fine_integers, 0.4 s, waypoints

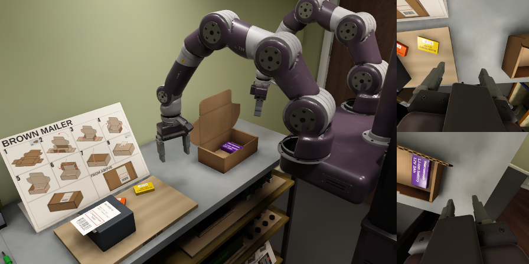R 481 -192 142, 7 4 -100, 54 -84 1, 44. L 476 292 133, -1 -1 -100, -23 -97 1, 84. Base. Camera -253 846 682, 66 -60 -46, -69 -73 -3
48054,-19223,14182,-29974,-8735,-1283,4392,47594,29224,13252,31098,-3694,-138,8366,0,0,0

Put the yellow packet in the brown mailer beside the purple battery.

48050,-19226,14179,-29982,-8737,-1270,4392,50994,38560,12709,30919,-5314,-38,8366,0,2,0
